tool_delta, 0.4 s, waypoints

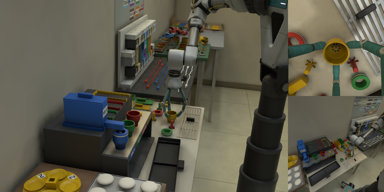R 162 695 1496, 0 100 0, 24 0 -97, 48, tips 0 -30 199, 26 16 199, -26 16 199. Base. Camera 742, 1 37 93, 100 -3 0

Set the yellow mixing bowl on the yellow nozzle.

R423565397501500498486t500517496i475485492m522487493
